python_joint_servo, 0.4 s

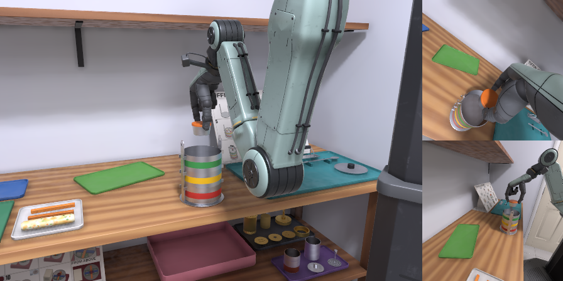R joints 31 6 141 -2 -110 2, 449 -208 236, 0 0 -100, 83 -56 0, 33, tips 20 19 148, 20 90 150, 8 54 76, -13 51 68. Torso joints 737. Base. Camera -114 542 433, 56 -79 -26, -82 -58 1
arm.servo_j([0.539, 0.104, 2.458, -0.042, -1.917, 0.034])
arm.gripper.move(0.033)
arm.move_thumb(0.020, 0.019, 0.148)
arm.move_index(0.020, 0.090, 0.150)
arm.move_middle(0.008, 0.054, 0.076)
arm.move_ring(-0.013, 0.051, 0.068)
torso.move(0.737)
base.move(0.000, 0.000, 0.000)

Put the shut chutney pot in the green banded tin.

arm.servo_j([0.537, 0.067, 2.437, -0.043, -1.861, 0.036])
arm.gripper.move(0.018)
arm.move_thumb(0.020, 0.027, 0.148)
arm.move_index(0.021, 0.082, 0.149)
